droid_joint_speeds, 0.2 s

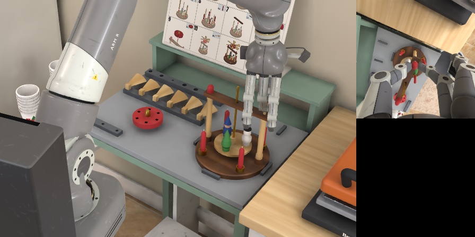R joints 7 34 -27 90 -6 67 121, 589 -286 242, 0 -8 -100, -100 -8 1, 12, tips 0 -22 175, 30 95 176, 0 14 177, -30 95 176. Torso joints 790. Camera -658 -502 1095, 76 28 -59, 35 -94 2

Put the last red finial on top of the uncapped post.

[0.01, 0.04, 0.01, 0.00, 0.03, -0.04, 0.00, 1.00, 0.000, 0.000, 0.000, 0.000, 0.000, 0.000, 0.000, 0.000, 0.000, 0.000, 0.000, 0.000, 0.000]
